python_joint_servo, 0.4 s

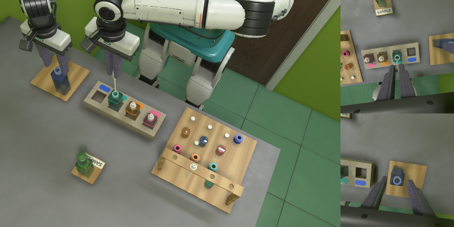R joints 87 49 -82 99 -91 96 -135, 478 -251 149, 0 0 -100, 6 -100 0, 52. L joints 119 -1 -108 76 -57 82 -107, 444 -56 239, 0 0 -100, 6 -100 0, 11. Torso joints 379. Base. Camera 869 256 1008, -46 -13 -88, -49 86 13
right.servo_j([1.520, 0.863, -1.428, 1.719, -1.587, 1.674, -2.351])
right.gripper.move(0.052)
left.servo_j([2.083, -0.018, -1.881, 1.318, -0.991, 1.431, -1.866])
left.gripper.move(0.011)
torso.move(0.379)
base.move(0.000, 0.000, 0.000)

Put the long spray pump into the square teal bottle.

right.servo_j([1.512, 0.864, -1.431, 1.719, -1.592, 1.666, -2.352])
left.servo_j([2.067, -0.018, -1.892, 1.325, -1.003, 1.410, -1.864])
left.gripper.move(0.008)
